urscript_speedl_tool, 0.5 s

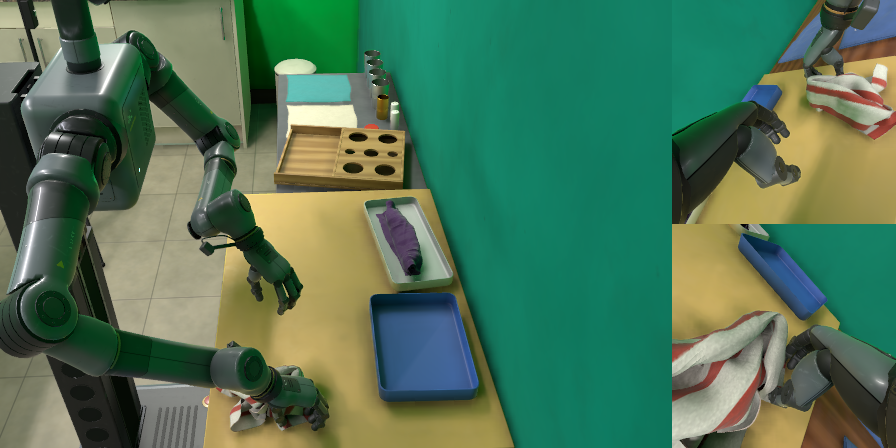R -69 1060 777, -2 100 -2, 95 2 31, 39, tips 17 18 123, 26 73 124, 6 75 124, -15 76 121. L -132 965 1005, -1 100 0, -85 -1 52, 46, tips 17 -15 124, 26 -78 124, 6 -78 124, -15 -78 121. Base. Camera 1077, 0 60 80, 100 -1 0

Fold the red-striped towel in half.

speedl(in_tool([0.000, -0.003, 0.003, 0.00, 0.00, 0.00]), a=5) # right
rq_move(174) # right
set_thumb([0.000, 0.011, 0.000]) # right
set_index([0.000, -0.007, 0.000]) # right
set_middle([0.000, -0.008, 0.000]) # right
set_ring([0.001, -0.011, 0.000]) # right
speedl(in_tool([0.000, 0.000, 0.000, 0.00, 0.00, 0.00]), a=5) # left
rq_move(133) # left
set_thumb([0.000, 0.000, 0.000]) # left
set_index([0.000, 0.000, 0.000]) # left
set_middle([0.000, 0.000, 0.000]) # left
set_ring([0.000, 0.000, 0.000]) # left
set_base([0.000, 0.000, 0.000])
